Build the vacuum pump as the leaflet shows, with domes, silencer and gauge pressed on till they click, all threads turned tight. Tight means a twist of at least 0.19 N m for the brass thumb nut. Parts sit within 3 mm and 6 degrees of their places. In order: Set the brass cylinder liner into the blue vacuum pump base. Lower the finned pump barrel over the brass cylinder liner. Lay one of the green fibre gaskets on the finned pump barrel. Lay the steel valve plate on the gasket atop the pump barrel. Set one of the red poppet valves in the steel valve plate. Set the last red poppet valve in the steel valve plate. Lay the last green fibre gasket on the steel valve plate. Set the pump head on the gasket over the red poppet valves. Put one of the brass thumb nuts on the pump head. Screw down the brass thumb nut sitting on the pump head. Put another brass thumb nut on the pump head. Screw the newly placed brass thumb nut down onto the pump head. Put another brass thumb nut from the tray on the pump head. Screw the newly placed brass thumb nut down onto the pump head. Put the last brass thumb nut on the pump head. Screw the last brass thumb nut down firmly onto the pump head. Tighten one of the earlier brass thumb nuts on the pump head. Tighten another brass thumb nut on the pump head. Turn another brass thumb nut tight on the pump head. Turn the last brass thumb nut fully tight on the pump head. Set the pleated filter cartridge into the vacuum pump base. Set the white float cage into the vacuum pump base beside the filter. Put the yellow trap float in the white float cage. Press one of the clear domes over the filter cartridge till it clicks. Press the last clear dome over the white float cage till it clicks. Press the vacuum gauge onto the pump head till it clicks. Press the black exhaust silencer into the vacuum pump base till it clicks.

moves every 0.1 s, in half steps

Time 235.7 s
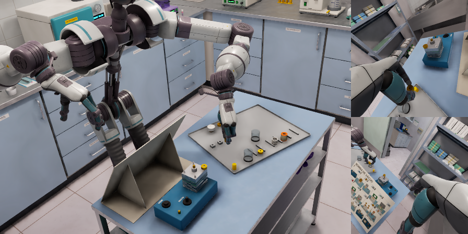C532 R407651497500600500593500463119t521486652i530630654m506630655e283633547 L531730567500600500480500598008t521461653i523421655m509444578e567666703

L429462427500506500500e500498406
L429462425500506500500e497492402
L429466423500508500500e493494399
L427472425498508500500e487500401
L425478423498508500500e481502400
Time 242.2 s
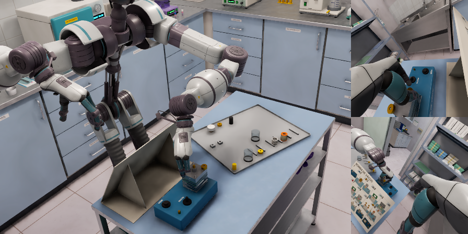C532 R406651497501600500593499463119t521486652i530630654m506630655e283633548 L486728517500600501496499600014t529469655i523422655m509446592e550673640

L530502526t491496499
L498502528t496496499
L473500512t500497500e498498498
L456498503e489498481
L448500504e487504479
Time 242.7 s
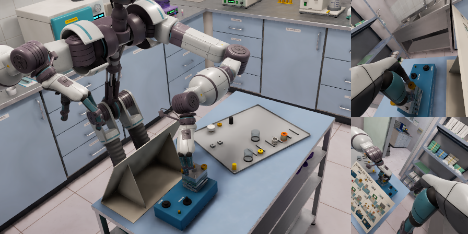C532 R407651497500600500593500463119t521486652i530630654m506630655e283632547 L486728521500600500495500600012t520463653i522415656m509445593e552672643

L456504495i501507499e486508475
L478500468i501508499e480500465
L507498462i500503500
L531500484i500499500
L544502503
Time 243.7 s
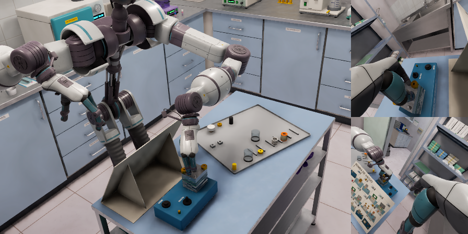C532 R408651497500600500593500463119t521486652i530630654m506630655e283633547 L490729521500600500496500600008t520462653i523421655m509445593e553673645

L456498505
L448500504
L456502495i501508498
L480500467i501508498
L507500462i500502499
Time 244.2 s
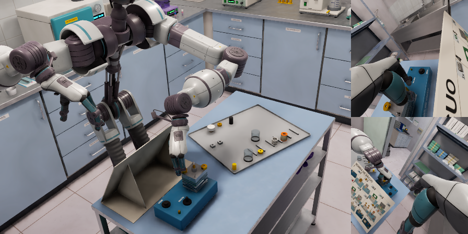C532 R407651497500600500593500463119t521486652i530630654m506630655e283632547 L480728519500600500496500600008t521462653i523422654m509445593e549674638

L531502484i500499500
L544500503i500499501e519490521
L550500505
L545502511t493495499
L526500524t494492499
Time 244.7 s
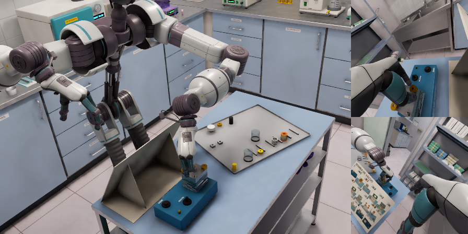C532 R407651497501600500593499463119t521486652i530630654m506630655e283633548 L489728518500600500495500600012t522466654i524421655m509445593e551672642

L496500526t498496499
L473500514t501499500
L456500505t501501500
L447502506
L456502495i501507498e486500473
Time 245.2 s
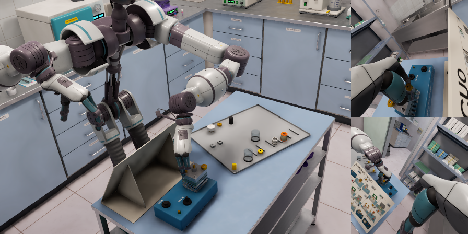C532 R407651497500600500593500463119t521486652i530630654m506630655e283633547 L482729522500600500495500600011t521462653i523415656m509445593e551674642

L480500467i501508498e480492465
L507498460i500502499
L529500484
L542504505i499499501
L552502506i500499501
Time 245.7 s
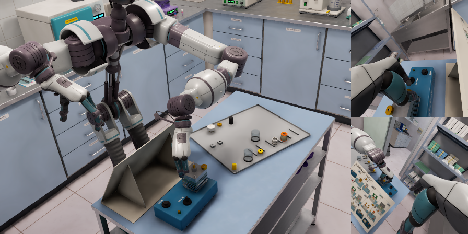C532 R407651497501600500593500463119t521486652i530630654m506630655e283632548 L484728517500600501496499600012t527466654i523422655m509445593e549673639

L545502511t493496499
L526500524t494492499
L496502528t498496499
L473502514t501499500e500500498
L456500503
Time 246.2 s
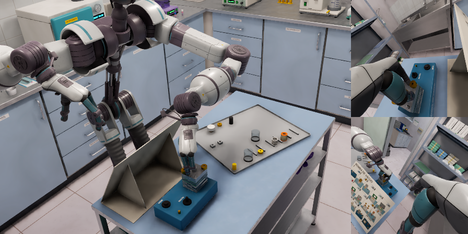C532 R407651497500600500593500463119t521486652i530630654m506630655e283633547 L488729522500600500495500600009t520462653i523418656m509445593e552673644

L448500504t501501500
L456500495i501507498
L480500469i501508498
L507500462i500502499
L531500484i500499500
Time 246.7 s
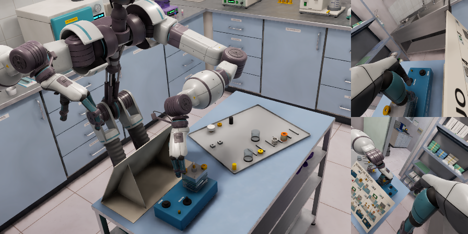C532 R407651497500600500593500463119t521486652i530630654m506630655e283633548 L480729517500600500496500600008t521463653i524423654m509445593e548674637

L544500503e517490521
L550500505e518488525
L543500511t494495499e516492525
L526500524t495492498e518498529
L496502526t498496499e511502521
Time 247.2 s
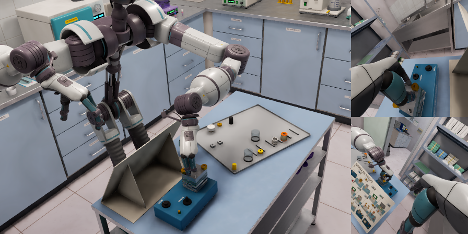C532 R407651497500600500593500463119t521486652i530630654m506630655e283633548 L490728520500600500496500600009t521463653i524421655m509445593e552672643

L473500512t500499500
L456498503
L447502506t501501501
L458502495t501501500i501507499
L480500469i501508499
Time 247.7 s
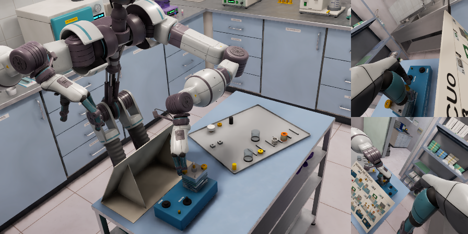C532 R407651497500600500593500463119t521486652i530630654m506630655e283633547 L480729521500600500496500600010t521463653i523420655m509445593e550674640

L507500462i500502500
L529502484e506490500
L544502503i500499500
L552500506t496498500i500499500
L545500511t493495499
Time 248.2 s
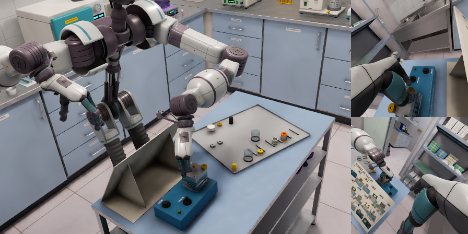C532 R406651497501600500593500463119t521486652i530630654m506630655e283633548 L487728518500600501496499600015t525469654i524422655m509445593e551672640

L524502524t494492498
L506502528t498496499
Lt501500500
hold
hold
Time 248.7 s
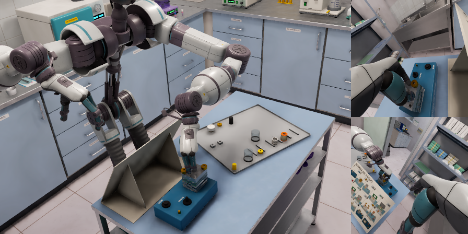C532 R407651497501600500593500463119t521486652i530630654m506630655e283633547 L490728522500600500496500600008t521462653i524421655m509445593e553673645

L500502500
hold
hold
hold
hold
L480502499i499500500
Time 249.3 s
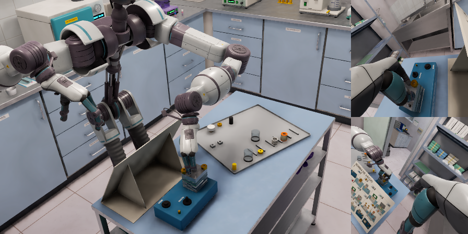C532 R407651497500600500593500463119t521486652i530630654m506630655e283633547 L490729522500600500496500600009t521462653i523421655m509445593e553673645

L462502497
L452500503i500502500
L450500505i500506499e487502479
L465500484i501509498e484496471
L489498461i501507498
